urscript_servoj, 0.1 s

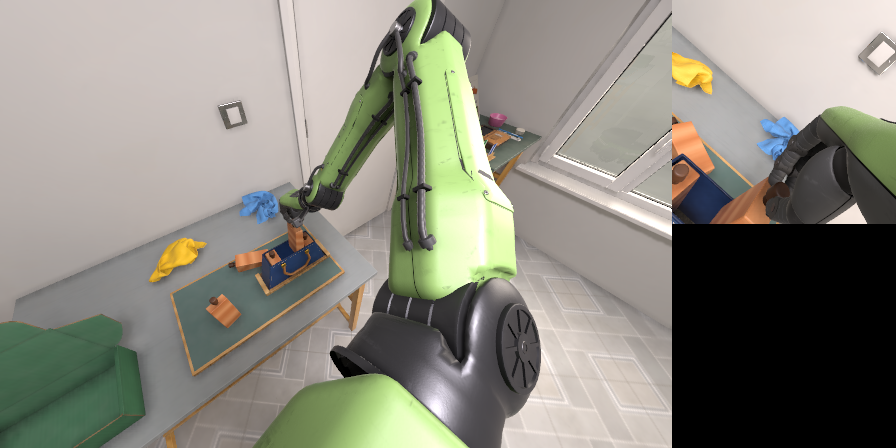R joints -48 133 123 -36 133, 496 -317 254, 13 -3 -99, 99 -2 13, 9, tips 16 34 124, 24 58 125, 7 57 125, -10 43 56. Torso joints 804. Base. Head -49 49. Camera 102 -59 756, 44 -50 -75, -75 -66 0
servoj([-0.8301, 2.3208, 2.1472, -0.6281, 2.3214])
rq_move(231)
set_thumb([0.016, 0.034, 0.124])
set_index([0.024, 0.058, 0.125])
set_middle([0.007, 0.057, 0.125])
set_ring([-0.010, 0.043, 0.056])
set_torso([0.804])
set_base([0.000, 0.000, 0.0000])
set_head([-0.8500, 0.8505])

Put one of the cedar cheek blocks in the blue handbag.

servoj([-0.8784, 2.3697, 2.1019, -0.5842, 2.3722])
rq_move(255)
set_thumb([0.017, 0.048, 0.119])
set_index([0.022, 0.050, 0.122])
set_middle([0.006, 0.050, 0.122])
set_ring([-0.010, 0.042, 0.056])
set_base([0.000, 0.000, -0.0004])
